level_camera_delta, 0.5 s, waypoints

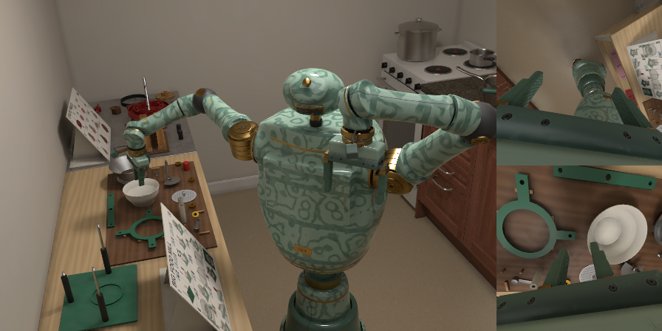R -487 999 1814, -10 99 8, -52 -12 84, 35. L 195 623 1022, -4 100 -6, -86 0 51, 110. Base. Camera 1168, -3 47 88, 100 6 0

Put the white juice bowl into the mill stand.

R506533539504509497500 L500500500 B500500500
